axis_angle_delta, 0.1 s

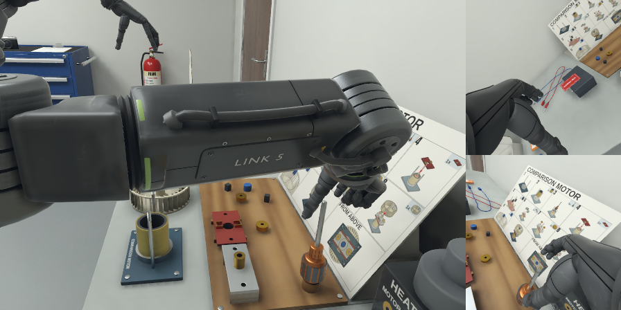R 694 -187 1021, -18 32 -93, 87 49 0, 68, tips 13 -1 104, 20 80 106, 5 80 105, -8 34 55, -18 33 50. L 384 420 1169, 0 0 -100, -100 0 0, 81, tips 13 10 103, 18 -89 104, 3 -90 105, -11 -90 102, -24 -88 86. Base. Camera 487 -562 1266, 16 90 -40, 99 -16 4

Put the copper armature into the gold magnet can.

right position: 0.1 0.0 -3.8; rotation: 0.80 0.58 -0.18 1.4; gripper: 6.8; thumb: 0.0 -0.1 0.0; index: 0.0 0.0 0.0; middle: 0.0 0.0 0.0; little: 0.1 0.0 -0.1
left position: 0.0 0.0 0.0
base: 0.0 0.0 0.0
